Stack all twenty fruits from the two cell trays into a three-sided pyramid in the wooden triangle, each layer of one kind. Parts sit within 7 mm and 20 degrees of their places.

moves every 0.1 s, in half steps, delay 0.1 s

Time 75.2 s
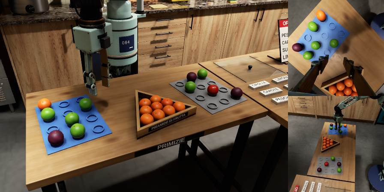C533 R456616449501600500553499585067e457459542

R391506505501524503500
R389508503501526504500
R389510503501524504500
R391512503499524502500
R391518503499524502500
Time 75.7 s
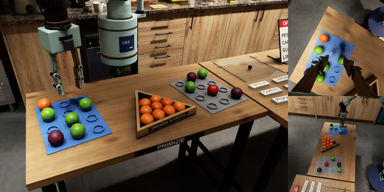C533 R423618450501600500573499568067e436462542

R396524503499520502500
R406528502499514504500
R430532502499508504500
R460530501
R483522501
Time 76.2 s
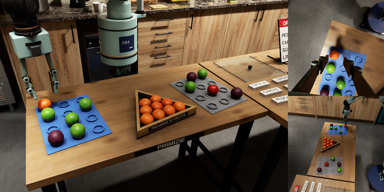C533 R398625451501600500582499557067e423469541

hold
hold
hold
hold
hold
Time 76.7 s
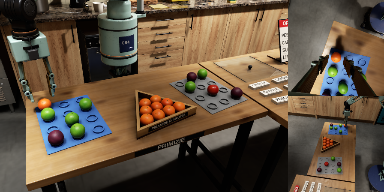C533 R397627452500600500582500557067e423469541

R500520500
R500540500
R501548498
R502536501
R500520500
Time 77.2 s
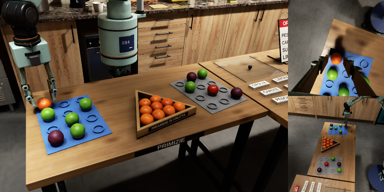C533 R397634451500600500582500557067e422473538

R500512500500500500482
R500506500
R500504500
hold
hold
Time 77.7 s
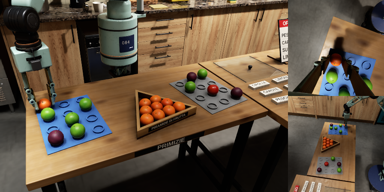C533 R397637452500600500582500557052e422475537

hold
R500500500500500500497
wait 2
R504476501
R512454502
R542442506
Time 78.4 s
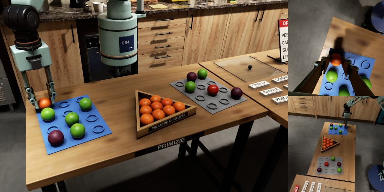C533 R398634452500600500582500557051e422474538

R575448509
R597456512
R603464514500502500500
R607476513
R609480516
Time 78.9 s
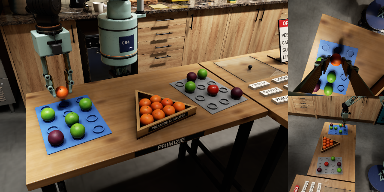C533 R424622455499600499583501556051e439459544

R609482514
R609486514503502499500
R610490512
R611492514
R611494514
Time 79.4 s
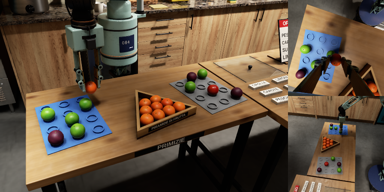C533 R454618458498600499583502556051e458454546

R611498514501502496500
R609502514
R609504514
R609510514
R609516514501502498500
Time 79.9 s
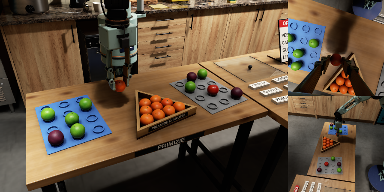C533 R481619461499600499584501555051e472453547

R603526514
R593536512
R563542508501500496500
R533540503
R511524499
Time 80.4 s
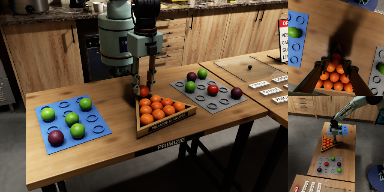C533 R504627464498600500584501554051e488458546

hold
hold
hold
R500512500
R500520500
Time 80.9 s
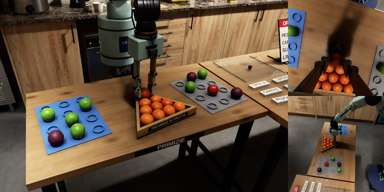C533 R505630464500600500584500554051e488460544

R500520500
R499508502500500500508
hold
R500500500
hold
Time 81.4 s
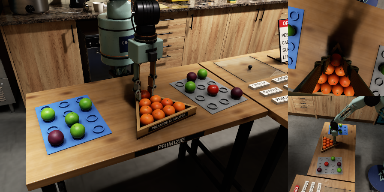C533 R505633464500600500584500554054e489461543

hold
hold
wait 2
R500480500
R504456501500500500508
R521436511
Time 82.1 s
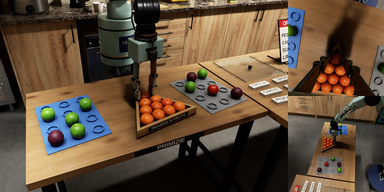C533 R505628465500600500584500554059e488459545

R545434524500502500500
R570450536
R586466544500502500500
R594482547
R595490551502504501500
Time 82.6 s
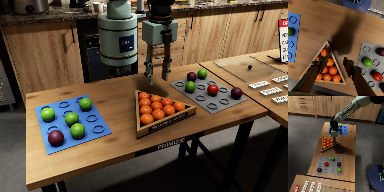C533 R524616474500600499585501552067e499449556

R595498549503504499500
R596502547
R593508548503502499500
R593518548503504499500
R586530546
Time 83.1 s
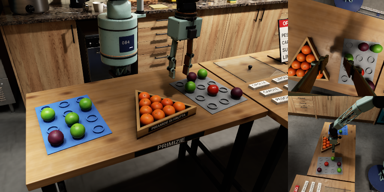C533 R548617486499600499587501550067e511448561

R575538540501502496500
R552542526
R527538513
R509522505
R502508501
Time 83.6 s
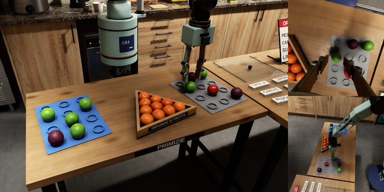C533 R562626494499600500587501548067e524453563

hold
hold
R500524500
R500546500
R500552500
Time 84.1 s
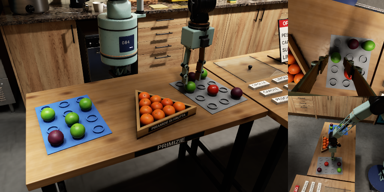C533 R562630494500600500587500549067e524455561

R500538500
R500524500
R500516500500500500481
R500504500
R500502500
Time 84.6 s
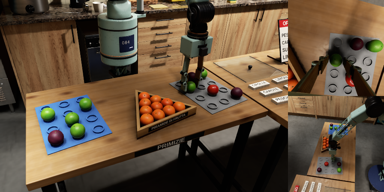C533 R562638494500600500587500549060e526461557

hold
hold
hold
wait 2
R501478498
R496454492
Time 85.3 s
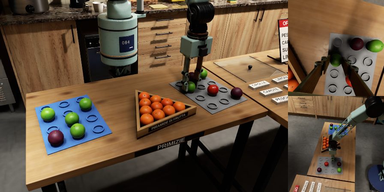C533 R562638494500600500587500549050e526460558

R480436472500502500500
R462436449500504500500
R448444430500504500500
R443452419500504500500
R440466416500506500500
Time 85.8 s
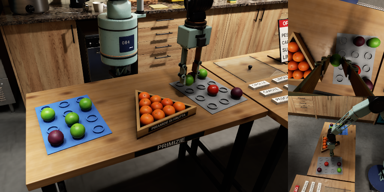C533 R555623484500600500588500547050e518455558

R438472414499506502500
R436474413499506502500
R437482411
R435490411497504501500
R435496411496506501500
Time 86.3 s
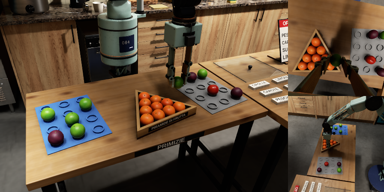C533 R538615460500600501591499542050e506460549

R440506416496506501500
R444518422497504501500
R460532444
R479536470496502501500
R493522489
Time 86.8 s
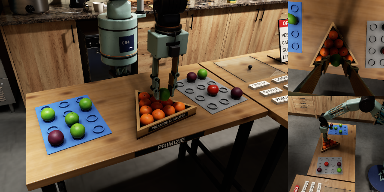C533 R523618439501600502592499539050e497474537

hold
R502500501
hold
hold
hold
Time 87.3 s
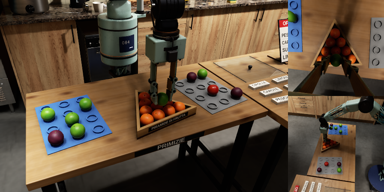C533 R522621438500600500592500538050e496475536

R500516500
R500532500
R500530500
R502512501500500500512
hold
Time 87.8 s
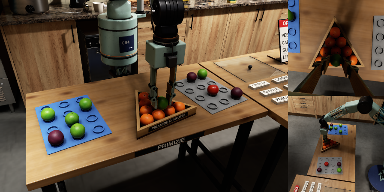C533 R522626438500600500592500538050e497478535

hold
hold
hold
hold
hold
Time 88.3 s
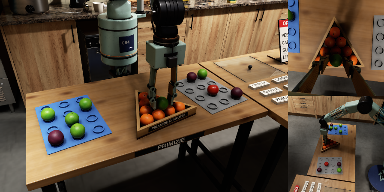C533 R522626438500600500592500538062e497478535

hold
R500480500
R496458501500500500504
R480440504
R458438507
R430452512
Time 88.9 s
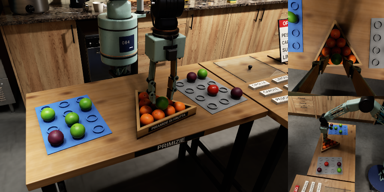C533 R520618438500600499592500538066e495473537

R408470515
R401490517
R401496519
R401498519
R399504517
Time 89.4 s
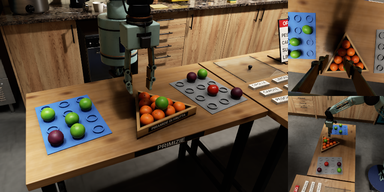C533 R497611443501600499592499538066e481462541

R399508517
R399510519
R401514517
R403520518501498503500
R403524518
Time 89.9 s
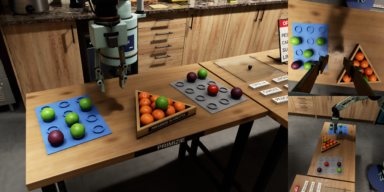C533 R467614448501600499592499538066e462458543

R403528518
R410536516
R423542514
R448542510
R472534503
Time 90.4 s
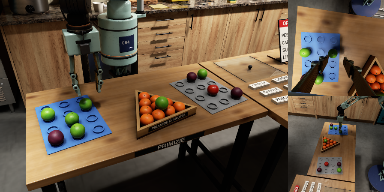C533 R443623453501600500592499539066e449461541

R491520501
R497508501
hold
hold
R502522501
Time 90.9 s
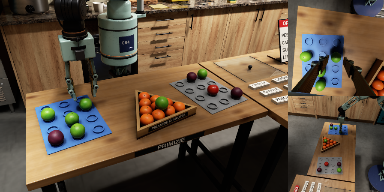C533 R441627453500600500592500539066e449463540

R502544501
R501552498
R500540500
R500524500
R500514500500500500482
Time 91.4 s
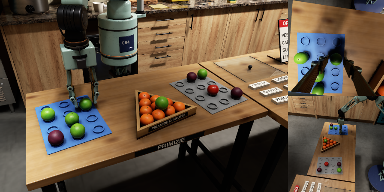C533 R441636453500600500592500539066e449468536

R500504500
hold
hold
hold
hold
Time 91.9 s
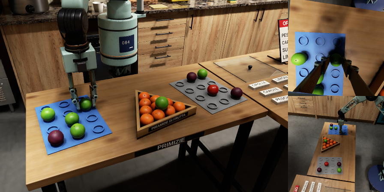C533 R441638453500600500592500539051e448470535

hold
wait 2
R502478501
R508454501
R535436497500496500500
R565436490500492500500
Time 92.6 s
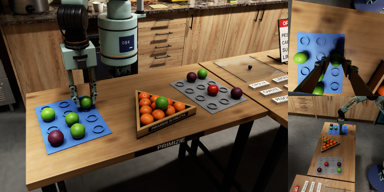C533 R442634453500600500592500539050e449466537

R588444490499488502500
R597452488500486500500
R604464486502484501500
R604470485502484501500
R608474486501484498500
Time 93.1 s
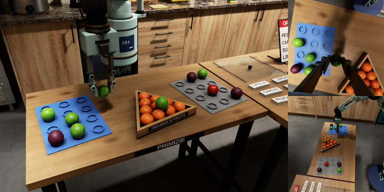C533 R464619450499600500587501549050e464460542

R608480486499482497500
R608488488501482498500
R608496486501484498500
R604506486499486497500
R595516488499486497500
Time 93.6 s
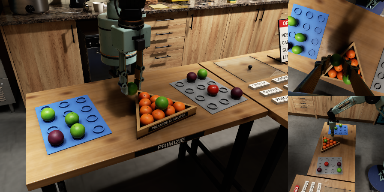C533 R494615446499600501578501562050e481462541

R568530491
R538536494
R513522498
hold
R497498501499498497500
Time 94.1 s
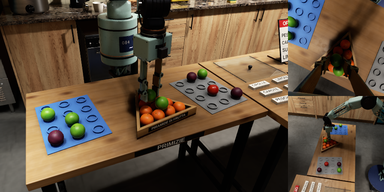C533 R510621444499600500574501567050e490469539

hold
hold
R500516500
R501530498
R501528498
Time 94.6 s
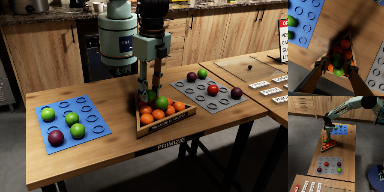C533 R510623444500600500573500568050e490470537

R500510500500502500512
R499502502
hold
hold
hold
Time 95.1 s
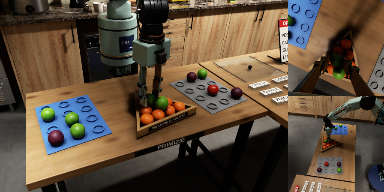C533 R510626444500600500574500567062e490471537

hold
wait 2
R500478500
R497456497500500500504
R480438489500502500500
R459438478500508500500
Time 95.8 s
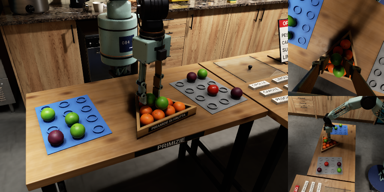C533 R510621444500600500574500567062e490469538

R437452468501520498500
R424474462501530498500
R418492455500534500500
R417498457500536500500
R417502457500536500500
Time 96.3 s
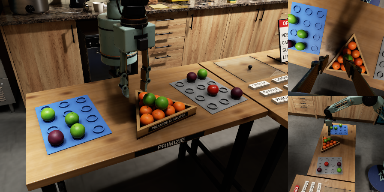C533 R491611434500600500588500548066e476469536

R419506458499536502500
R421510459499536502500
R419514458499536502500
R419516458497536501500
R421518459497536501500
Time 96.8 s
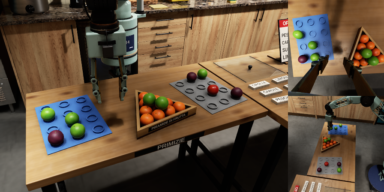C533 R471612424501600501598499519066e466478530

R423522459497536501500
R424530457497534501500
R426538462497532501500
R434542465497528501500
R453544476497518503500
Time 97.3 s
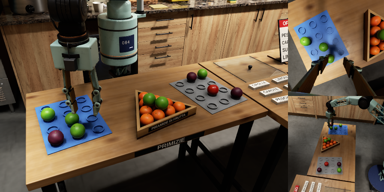C533 R447620412501600501598499483066e452497522

R475540485
R492522493
R497506497497500501500
hold
hold
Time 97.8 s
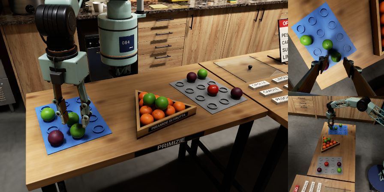C533 R442627409500600500597500477066e450501520

R502524501
R502544501
R502554501
R502542501
R500524500
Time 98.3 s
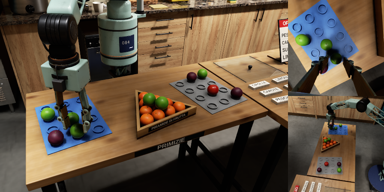C533 R443636410500600500597500477066e450507518

R500512500500500500482
R500504500
R501504498
R500504500
hold
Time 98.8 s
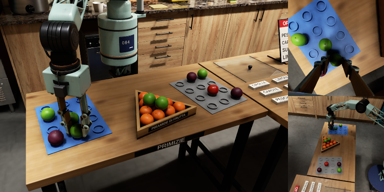C533 R443638409500600500597500477052e450508518

hold
R500500500500500500497
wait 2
R500478500
R504454501
R520430511
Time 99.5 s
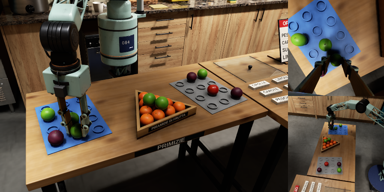C533 R443636410500600500597500477050e450505519

R537422521500502500500
R557424532500506500500
R569432538502508501500
R578444543504508501500
R584452545502508501500
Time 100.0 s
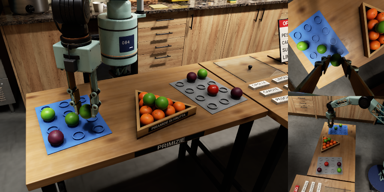C533 R456617417500600499596500473050e460483527

R586460546503508499500
R589464549504508499500
R590470547504508499500
R591476550503508499500
R593484550503508499500
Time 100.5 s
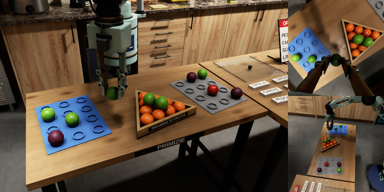C533 R478607428499600499594500466050e471470535

R593486550503508499500
R593496550503508499500
R593502550503508499500
R591516550503508497500
R586528546503506497500
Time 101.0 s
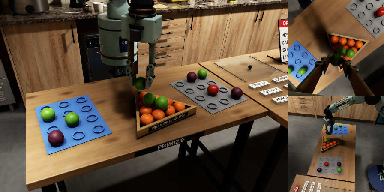C533 R503605442499600499591500459050e485460543

R573546539503506499500
R559562532503506499500
R534560518
R515546507
R502524501
